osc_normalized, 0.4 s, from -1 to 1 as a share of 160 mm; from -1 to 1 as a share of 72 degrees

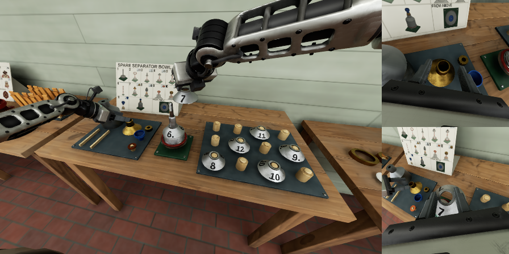R 536 138 277, 62 45 -64, 59 -81 0, 37. L 544 458 92, 67 -35 -65, -46 -89 1, 60. Camera 123 20 444, 75 18 -63, 23 -97 0

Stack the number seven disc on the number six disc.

[-0.152, 0.274, -0.152, 0.000, 0.000, 0.000, 0.50, 0.000, 0.000, 0.000, 0.000, 0.000, 0.000, -0.08]
